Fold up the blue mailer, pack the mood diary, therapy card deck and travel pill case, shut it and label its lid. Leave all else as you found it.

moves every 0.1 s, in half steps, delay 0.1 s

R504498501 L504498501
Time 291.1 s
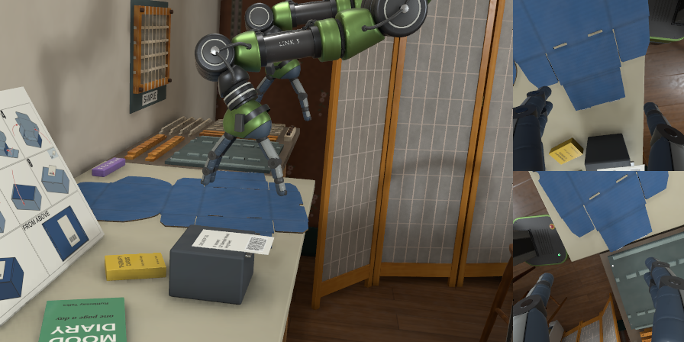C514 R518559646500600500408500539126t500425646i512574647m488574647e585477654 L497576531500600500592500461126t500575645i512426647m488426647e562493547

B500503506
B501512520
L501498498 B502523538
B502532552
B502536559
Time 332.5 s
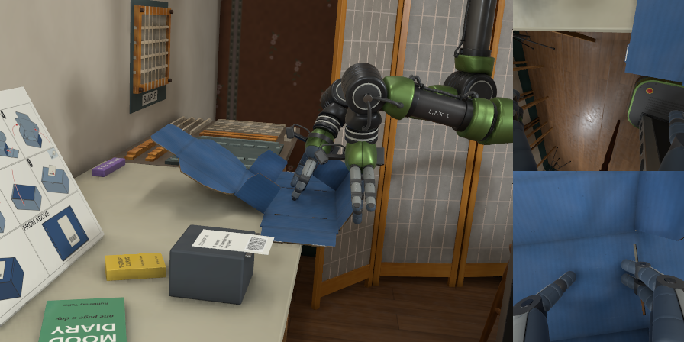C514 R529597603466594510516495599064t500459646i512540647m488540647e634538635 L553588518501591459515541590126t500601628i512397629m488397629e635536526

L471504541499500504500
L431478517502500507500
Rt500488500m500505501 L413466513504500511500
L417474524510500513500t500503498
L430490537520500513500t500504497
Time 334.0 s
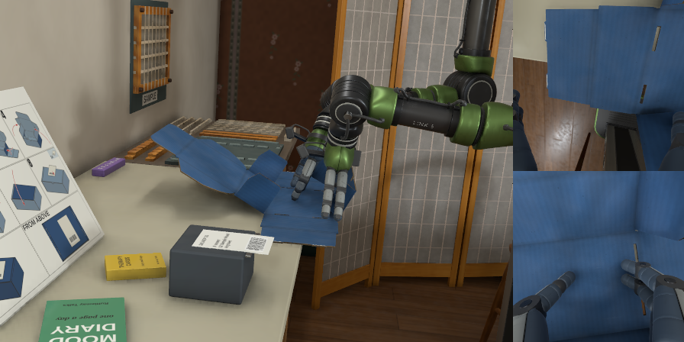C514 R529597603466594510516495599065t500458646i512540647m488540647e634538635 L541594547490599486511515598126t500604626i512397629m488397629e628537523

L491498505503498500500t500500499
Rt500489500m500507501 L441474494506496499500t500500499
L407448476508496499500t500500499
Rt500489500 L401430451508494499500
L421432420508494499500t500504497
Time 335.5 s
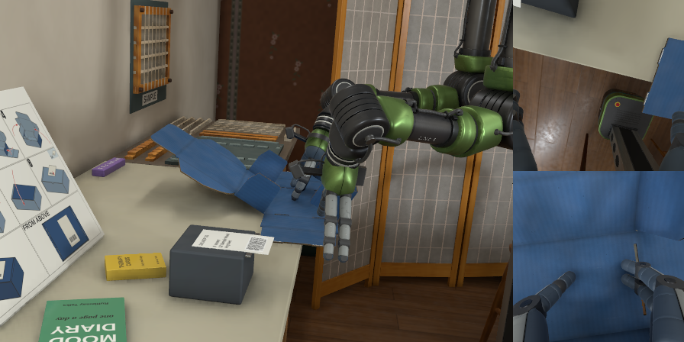C514 R529597603466594510516495599065t500458645i512540647m488540647e634538635 L534593494491600503500497600126t500603626i512397629m488397629e610538523

Rm500507501 L514632476507494498500
L511632519507494498500
L514620560507494498500
L513588571
L509552553
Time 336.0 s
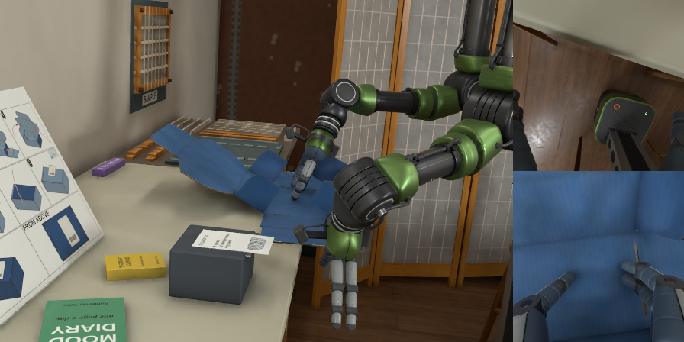C514 R529597603466594510516495599065t500459645i512540647m488541646e634538635 L537618497493599509496491600126t500603626i512397629m488397629e608538522

hold
Rm500507502
hold
hold
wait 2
L497466510503500505500t500490507i500510506m500510506
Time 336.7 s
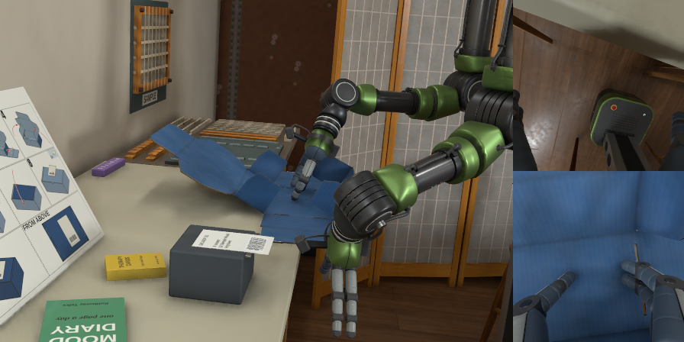C514 R529597603466594510516495599065t500458645i512540647m488541646e634538635 L538621500493599509496491599126t500603626i512397629m488397629e610538523

Rt500490501 L496434518505500509500t500487509i500514508m500514508
L491414521507502513500t500487509i500512507m500512507
L483414522509506515500t500489508i500511507m500510507
L472410526511510519500t500488508i500512508m500512508
L463404534513514523500t500488508i500512508m500513508
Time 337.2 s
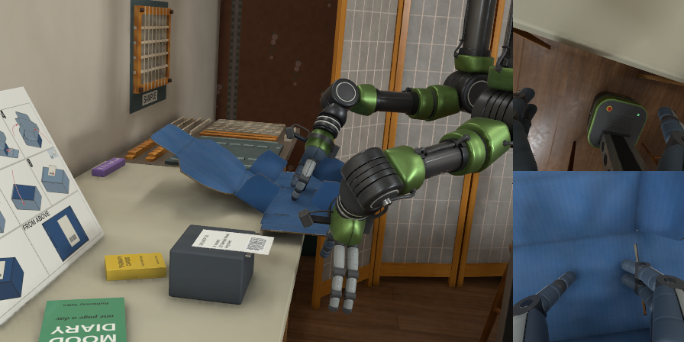C514 R529597603466594510516495599065t500458645i512540647m488541647e634538635 L537609503486598512497487599126t500589637i512411637m488411637e614538526

L459400549516518525500t500488506i500512507m500514507
L457404565517520526500t500489504i500511505m500512505
Rt500489501 L457412581517522524500t500489502i500511503m500510503
L458422592518522519500t500487500i500510501m500512501
L459434598517518514500t500489500i500512500m500512500
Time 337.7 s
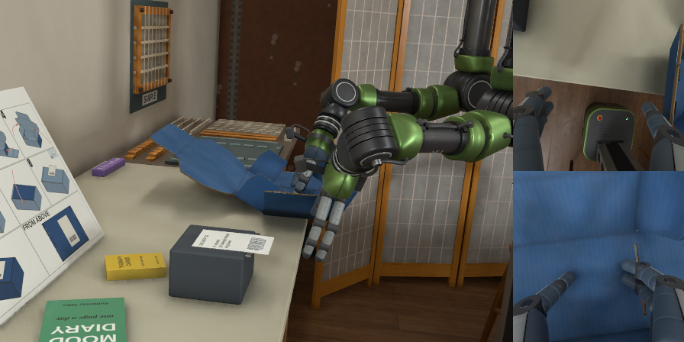C514 R529597603466594510516495599065t500458646i512540647m488541647e634538635 L529589514472593525513478597125t500570646i512428647m488429647e616538527

L462448600515514507500t500490499i500511499m500511499
Rm500507501 L467462601513510503500t500489500i500511500m500511500
L471472599511506499500t500489500i500512500m500512500
L473482593510504500500t500489500i500512500m500512500
Rt500489500 L477492584508504499500t500489500i500512500m500512500
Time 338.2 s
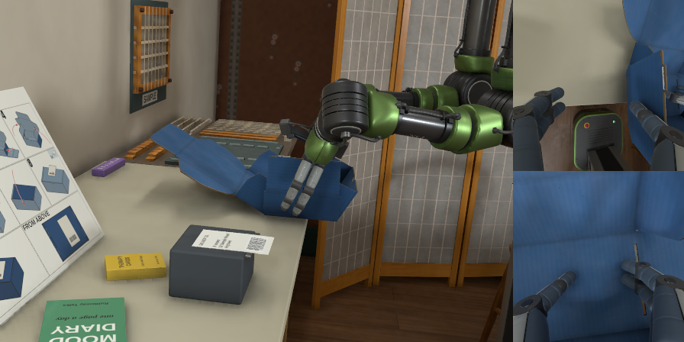C514 R529597603466594510516495599065t500458646i512540647m488541647e634538635 L521577537471588537524469592086t500551646i512447647m488448647e615538526

L484498569t500496500i500510500m500505500
L491500554506502499500t500496500i500505500m500505500
L496498538t500498500m500502500
Lt500489499i500507500m500509500
L499502492500500503500t500481497i500514499m500515499
